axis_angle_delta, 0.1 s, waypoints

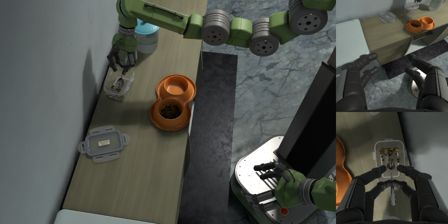R 578 -580 89, 33 12 -94, 52 -85 8, 22, tips 18 -19 146, 18 19 147, -18 6 143, -18 -7 142. L 560 100 227, 25 -68 -69, -94 -34 -1, 64, tips 18 40 147, 18 -40 147, -18 -40 146, -18 40 146. Camera 969 273 1128, -33 -46 -82, -81 59 0

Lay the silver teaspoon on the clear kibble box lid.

right position: 1.6 1.0 -0.1; rotation: 0.63 -0.15 0.76 1.6; gripper: 2.2; thumb: 0.0 0.0 0.1; index: 0.0 0.0 0.0; middle: 0.0 -1.8 -1.1; ring: 0.0 1.8 -1.1
left position: 0.0 0.0 0.0; rotation: 0.69 0.26 -0.68 0.6; gripper: 6.5; thumb: 0.0 -0.1 0.0; index: 0.0 0.0 0.0; middle: 0.0 -0.1 0.0; ring: 0.0 0.1 0.0
